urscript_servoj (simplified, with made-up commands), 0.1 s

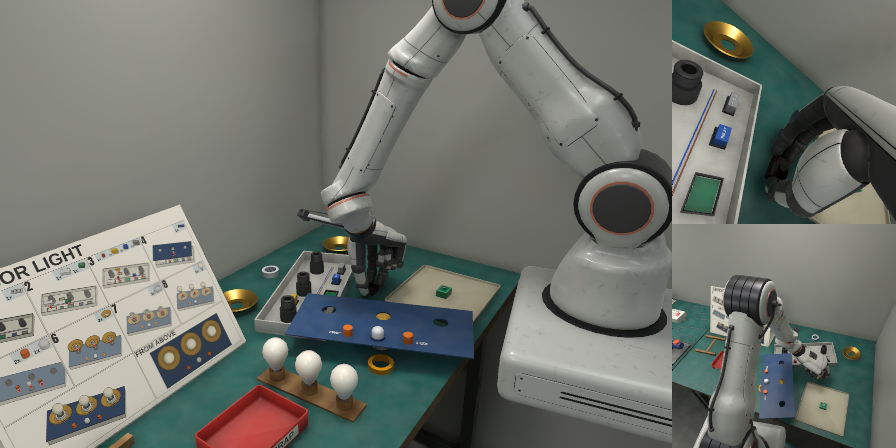R joints 8 36 118 -75 53 126, 515 -202 22, -2 -3 -100, -10 -99 3, 30, tips 21 40 176, 33 92 178, 9 92 178, -15 61 79, -31 60 73. Torso joints 576. Base. Camera 151 775 594, 39 -84 -37, -91 -41 -1
servoj([0.1345, 0.6240, 2.0574, -1.3146, 0.9204, 2.1960])
rq_move(198)
set_thumb([0.021, 0.040, 0.176])
set_index([0.033, 0.092, 0.178])
set_middle([0.009, 0.092, 0.178])
set_ring([-0.015, 0.061, 0.079])
set_little([-0.031, 0.060, 0.073])
set_torso([0.576])
set_base([0.000, 0.000, 0.0000])

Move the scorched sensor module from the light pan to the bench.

servoj([0.1334, 0.6245, 2.0572, -1.3156, 0.9218, 2.1966])
rq_move(189)
set_thumb([0.021, 0.037, 0.176])
set_index([0.033, 0.095, 0.178])
set_middle([0.009, 0.095, 0.178])
set_ring([-0.015, 0.062, 0.079])
set_base([0.000, 0.000, -0.0002])
